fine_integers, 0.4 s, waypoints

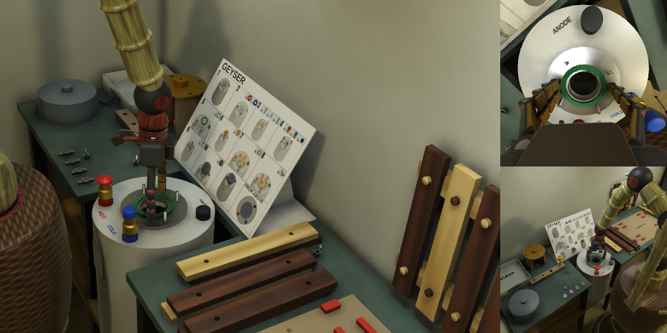R 419 65 45, 0 -1 -100, -42 -91 1, 104. Base. Camera 5 -1181 986, 40 75 -54, 90 -43 7
41919,6485,4480,30618,-6729,27,10427,0,0,0

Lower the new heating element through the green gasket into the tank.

42032,6620,6064,30625,-6734,22,10417,10,-2,0
